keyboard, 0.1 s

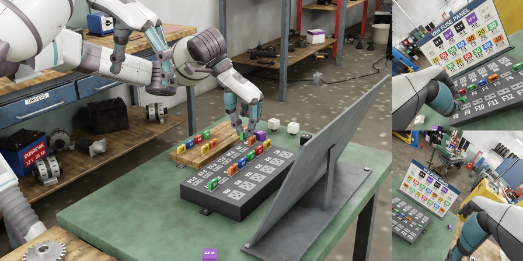R -121 256 848, 0 100 0, 81 0 -59, 119, tips 21 -14 152, 30 130 154, 6 130 155. L 108 515 1109, 2 100 -2, -87 3 50, 0, tips 21 -47 153, 24 -70 155, 9 -56 78. Base. Camera 620, -2 42 91, 100 5 0

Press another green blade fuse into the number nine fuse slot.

L> f4
